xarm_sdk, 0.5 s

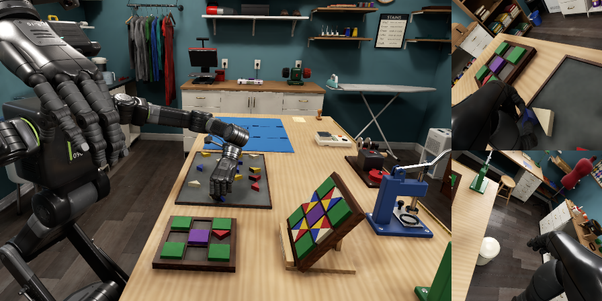R 556 -397 417, 0 0 -100, 100 0 0, 96, tips 15 -12 123, 21 106 124, 4 106 125, -13 107 122, -28 104 102. L 473 171 20, 0 0 -100, 0 100 0, 4, tips 18 -32 106, 18 -59 108, 6 -43 71, -10 -40 63, -21 -39 57. Camera 854 -631 540, -38 85 -36, 91 41 2
right.set_servo_cartesian([556.1, -397.5, 417.4, 179.9, -0.1, 89.9])
right.set_gripper_position(850)
right.move_thumb(14.9, -12.0, 123.1)
right.move_index(21.1, 105.6, 124.2)
right.move_middle(3.9, 106.3, 125.3)
right.move_ring(-12.5, 106.7, 121.6)
right.move_little(-28.2, 104.3, 102.2)
left.set_servo_cartesian([473.0, 171.0, 20.4, -180.0, 0.1, -179.8])
left.set_gripper_position(36)
left.move_thumb(17.9, -32.3, 106.2)
left.move_index(18.2, -59.4, 107.8)
left.move_middle(6.2, -43.5, 71.4)
left.move_ring(-10.3, -40.3, 63.3)
left.move_little(-21.0, -39.3, 57.0)

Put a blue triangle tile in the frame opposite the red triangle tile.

right.set_servo_cartesian([555.9, -397.4, 417.5, 179.9, -0.1, 89.9])
left.set_servo_cartesian([472.9, 171.0, 33.1, -180.0, 0.1, -179.8])
left.set_gripper_position(5)
left.move_thumb(17.8, -34.1, 105.1)
left.move_index(19.3, -54.7, 105.8)
left.move_middle(6.2, -43.5, 66.3)
left.move_ring(-10.3, -41.3, 58.6)
left.move_little(-21.2, -39.9, 53.7)
